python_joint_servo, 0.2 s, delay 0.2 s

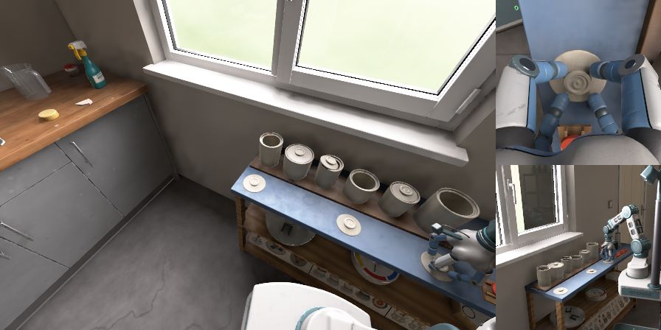R joints 92 -58 17 116 0 46 27, 339 -358 789, 0 0 -100, 48 -88 0, 48, tips 0 -33 158, 33 0 157, 0 34 157, -33 0 157. Torso joints 472. Base. Camera 17 180 1443, 66 15 -74, 22 -97 0
arm.servo_j([1.604, -1.005, 0.302, 2.033, -0.006, 0.809, 0.476])
arm.gripper.move(0.048)
arm.move_thumb(0.000, -0.033, 0.158)
arm.move_index(0.033, 0.000, 0.157)
arm.move_middle(0.000, 0.034, 0.157)
arm.move_ring(-0.033, 0.000, 0.157)
torso.move(0.472)
base.move(0.000, 0.000, 0.000)

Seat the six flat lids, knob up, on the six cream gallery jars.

arm.servo_j([1.603, -1.008, 0.316, 2.046, -0.004, 0.778, 0.477])
arm.gripper.move(0.042)
arm.move_thumb(0.000, -0.028, 0.158)
arm.move_index(0.029, 0.000, 0.157)
arm.move_middle(0.000, 0.030, 0.157)
arm.move_ring(-0.029, 0.000, 0.157)
